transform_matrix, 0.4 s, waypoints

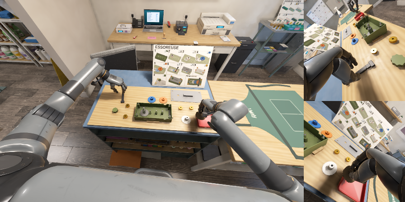R 470 -242 106, 0 0 -100, 100 8 0, 9, tips 16 33 124, 24 58 125, 6 59 124, -14 42 56. L 612 285 71, 0 -1 -100, -18 98 0, 25, tips 17 -26 124, 25 -68 124, 6 -67 125, -13 -40 67. Base. Head 6 53. Camera 124 8 644, 60 6 -80, 10 -99 0
right matrix: -0.079 0.997 0.000 0.470 0.997 0.079 0.001 -0.242 0.001 0.000 -1.000 0.106; gripper: 0.009; thumb: 0.016 0.033 0.124; index: 0.024 0.058 0.125; middle: 0.006 0.059 0.124; ring: -0.014 0.042 0.056
left matrix: -0.984 -0.176 0.000 0.612 -0.176 0.984 -0.005 0.285 0.001 -0.005 -1.000 0.071; gripper: 0.025; thumb: 0.017 -0.026 0.124; index: 0.025 -0.068 0.124; middle: 0.006 -0.067 0.125; ring: -0.013 -0.040 0.067
base: 0.000 0.000 0.000
head: 0.105 0.927

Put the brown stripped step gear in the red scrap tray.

right matrix: -0.038 0.999 0.000 0.468 0.999 0.038 -0.004 -0.296 -0.004 0.000 -1.000 0.087; gripper: 0.000; thumb: 0.018 0.050 0.118; index: 0.023 0.048 0.121; middle: 0.006 0.053 0.121; ring: -0.013 0.042 0.057
left matrix: -0.984 -0.176 0.000 0.612 -0.176 0.984 -0.004 0.286 0.001 -0.004 -1.000 0.071; index: 0.026 -0.068 0.124; ring: -0.013 -0.040 0.066
